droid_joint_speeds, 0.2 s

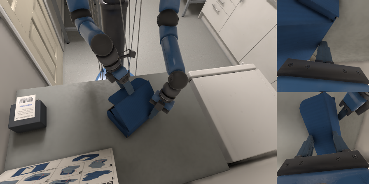R joints -9 1 113 18 -90 79, 495 -78 169, 33 36 -87, 84 32 45, 56. L joints -13 25 65 20 -73 -39, 614 21 76, 21 -38 -90, 76 64 -9, 0. Torso joints 839. Base. Camera 846 -205 756, -46 25 -85, 29 95 12

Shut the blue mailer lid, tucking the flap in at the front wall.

[-0.06, 0.16, -0.13, -0.01, -0.03, 0.03, 0.14, 0.00, 0.05, -0.11, 0.02, 0.06, 0.01, 1.00, 0.002, 0.002, -0.001, 0.00]
